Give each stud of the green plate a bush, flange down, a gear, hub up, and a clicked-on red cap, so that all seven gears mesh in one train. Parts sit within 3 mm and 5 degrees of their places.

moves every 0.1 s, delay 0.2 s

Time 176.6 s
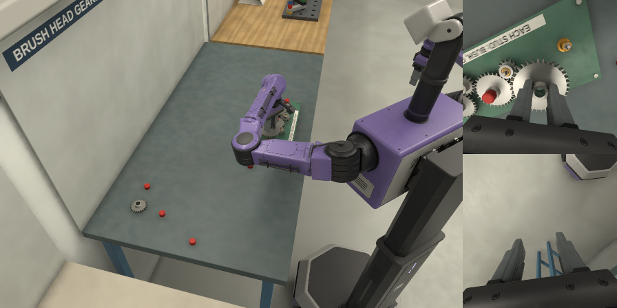C545 R701723580500600500418500443050e750695517 L539748534500600500424500435025e512698454

hold
L500501499
L500503499
L500505499
L500505500
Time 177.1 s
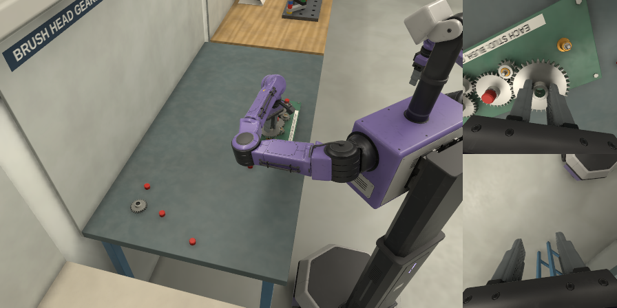C545 R701723581500600500418500443050e750695517 L539748534500600500424500435025e512699454

L500505500
L501505500
L501505499
L500505499
L500505500e501506499
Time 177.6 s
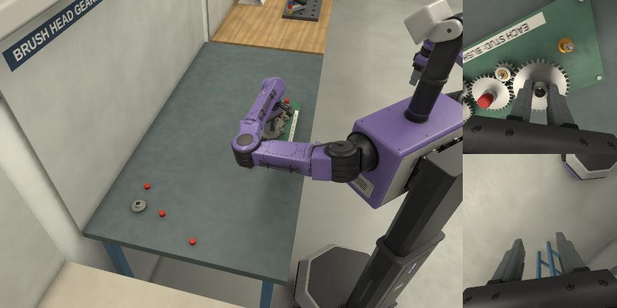C545 R701723581500600500418500443050e750695517 L539751534500600500424500435025e512700454

L500505500
L501505500
L500504500
L500505499
L500505499
